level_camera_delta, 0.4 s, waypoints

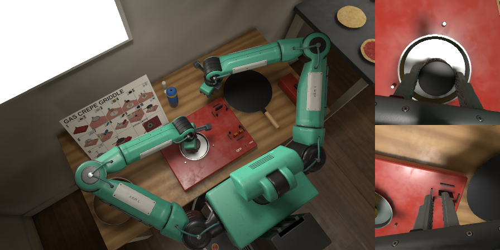R 64 1089 572, 0 100 0, 59 0 81, 15. L -10 1162 359, 22 98 0, 3 0 -100, 56. Base. Camera 1280, -4 93 36, 100 4 0

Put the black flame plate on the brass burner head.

R500500500 L500512499500500500490 B500500500
